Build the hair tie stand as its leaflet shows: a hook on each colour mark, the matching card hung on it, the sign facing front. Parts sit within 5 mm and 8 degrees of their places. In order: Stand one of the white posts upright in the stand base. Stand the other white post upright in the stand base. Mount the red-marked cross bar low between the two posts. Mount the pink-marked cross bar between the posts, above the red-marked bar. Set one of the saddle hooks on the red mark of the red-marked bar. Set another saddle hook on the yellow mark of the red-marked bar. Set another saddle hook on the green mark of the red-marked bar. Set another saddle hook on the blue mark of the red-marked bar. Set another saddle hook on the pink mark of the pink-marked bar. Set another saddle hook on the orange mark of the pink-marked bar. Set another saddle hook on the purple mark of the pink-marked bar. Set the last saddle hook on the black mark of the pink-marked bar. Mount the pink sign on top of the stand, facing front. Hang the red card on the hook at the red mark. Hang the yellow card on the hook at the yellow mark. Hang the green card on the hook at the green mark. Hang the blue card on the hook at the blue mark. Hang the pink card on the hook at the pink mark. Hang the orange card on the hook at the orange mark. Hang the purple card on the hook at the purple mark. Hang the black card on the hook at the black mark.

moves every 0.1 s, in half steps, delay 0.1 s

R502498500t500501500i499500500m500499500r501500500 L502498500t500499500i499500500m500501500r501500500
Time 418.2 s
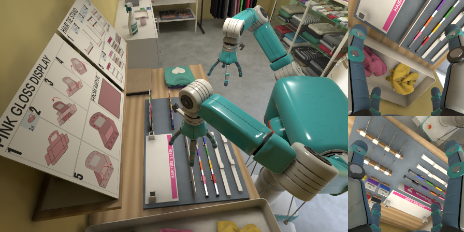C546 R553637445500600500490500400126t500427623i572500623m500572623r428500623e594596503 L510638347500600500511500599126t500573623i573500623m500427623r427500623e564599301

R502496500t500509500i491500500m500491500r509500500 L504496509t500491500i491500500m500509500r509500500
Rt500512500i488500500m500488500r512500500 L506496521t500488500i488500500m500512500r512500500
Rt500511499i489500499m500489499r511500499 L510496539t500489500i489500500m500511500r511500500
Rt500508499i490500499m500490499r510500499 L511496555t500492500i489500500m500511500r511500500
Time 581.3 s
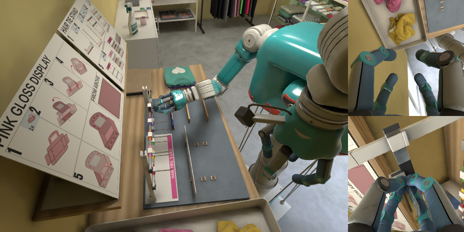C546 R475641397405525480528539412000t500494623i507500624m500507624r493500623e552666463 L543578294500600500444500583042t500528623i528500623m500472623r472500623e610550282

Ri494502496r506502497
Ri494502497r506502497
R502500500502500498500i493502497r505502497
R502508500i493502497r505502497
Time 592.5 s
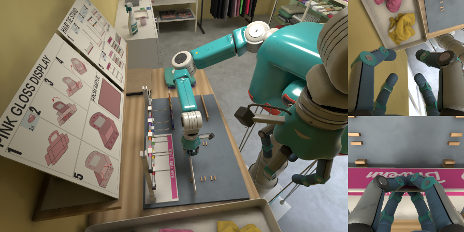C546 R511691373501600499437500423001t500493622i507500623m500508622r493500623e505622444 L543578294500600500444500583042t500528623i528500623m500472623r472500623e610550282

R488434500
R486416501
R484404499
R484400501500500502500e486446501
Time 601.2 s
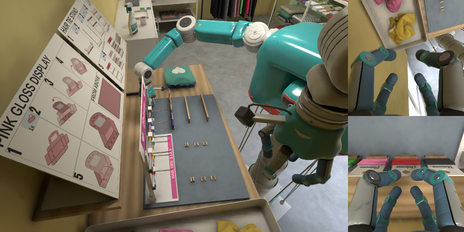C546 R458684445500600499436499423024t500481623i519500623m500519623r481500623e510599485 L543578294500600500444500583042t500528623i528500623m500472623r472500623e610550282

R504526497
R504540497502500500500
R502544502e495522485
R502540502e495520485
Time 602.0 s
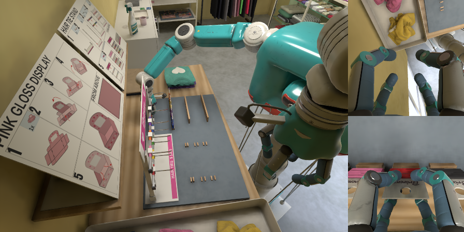C546 R458696445500600500437500423022t500482623i518500623m500518623r482500623e509606481 L543578294500600500444500583042t500528623i528500623m500472623r472500623e610550282

hold
Rt500506500i495500500m500494500r505500500
hold
Rt500506500i495500500m500494500r505500500
Rt500506500i495500500m500494500r505500500
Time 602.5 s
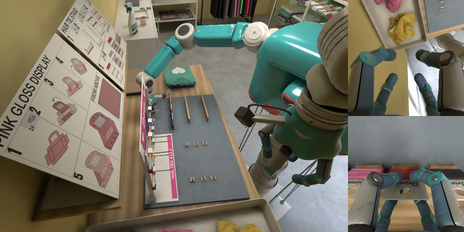C546 R459696444500600500437500423015t500486624i515500623m500514624r485500623e509606481 L543578294500600500444500583042t500528623i528500623m500472623r472500623e610550282

Rt500506500i495500500m500494500r505500500
Rt500506500i495500500m500494500r505500500
Rt500501499i495500500m500498499r506500500
Ri494500500r501500500
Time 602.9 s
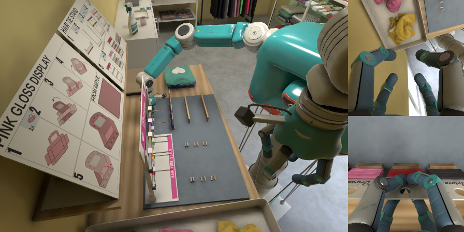C546 R458696444500600500437500423004t500492624i510500623m500510625r490500624e509606481 L543578294500600500444500583042t500528623i528500623m500472623r472500623e610550282

Rt500504498i497500498m500495497r503500498
Rt500509496i492500495m500488495r509500495
Rt500513494i487500491m500483491r515500491
Rt500514492i483500489m500480488r518500489
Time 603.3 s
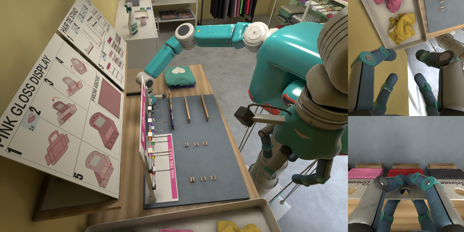C546 R458696444500600500437500423003t500492624i508500624m500509624r491500624e509606481 L543578294500600500444500583042t500528623i528500623m500472623r472500623e610550282

hold
Rt500513493m500482489r516500490
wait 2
R500486500
R500474500
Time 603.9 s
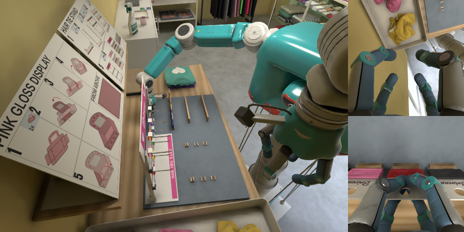C546 R459696444500600500437500423001t500493624i507500623m500507624r492500623e509606481 L543578294500600500444500583042t500528623i528500623m500472623r472500623e610550282

R500462500
R502458502
R502462502
R500472502
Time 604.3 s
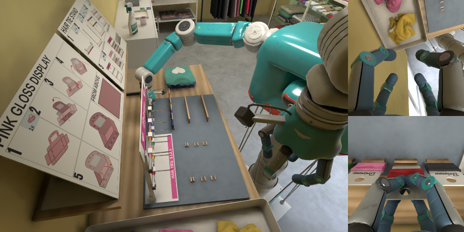C546 R459689444500600500437500423001t500493624i507500623m500507624r492500623e510602483 L543578294500600500444500583042t500528623i528500623m500472623r472500623e610550282

R500484500
hold
hold
hold
R516494489
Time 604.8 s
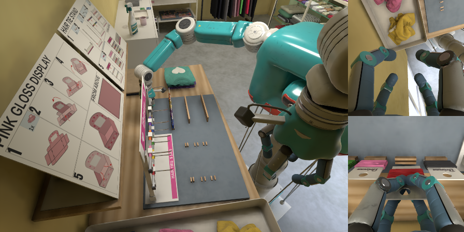C546 R458686444500600500437500423001t500493624i507500623m500507624r492500623e510600484 L543578294500600500444500583042t500528623i528500623m500472623r472500623e610550282

R531492471500500502500
R548488453501500504500
R559486441499500506500
R568484431499500506500
